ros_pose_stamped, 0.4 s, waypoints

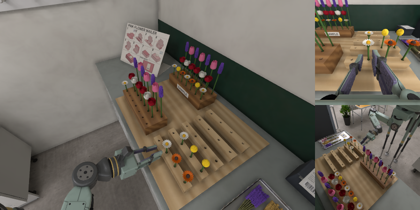R 762 -19 114, 94 1 -34, 1 -100 0, 24. Base. Camera 670 -238 645, 31 60 -74, 88 -48 -2
pose: {position: {x: 0.7616, y: -0.0187, z: 0.1141}, orientation: {x: -0.817, y: -0.003, z: -0.576, w: 0.003}}
gripper: {position: 0.0240}
base: {forward: 0.0000, left: 0.0000, turn_left: 0.000}

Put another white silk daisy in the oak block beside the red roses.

pose: {position: {x: 0.8071, y: -0.0229, z: 0.0961}, orientation: {x: -0.818, y: -0.002, z: -0.575, w: 0.003}}
base: {forward: 0.0006, left: -0.0001, turn_left: 0.000}
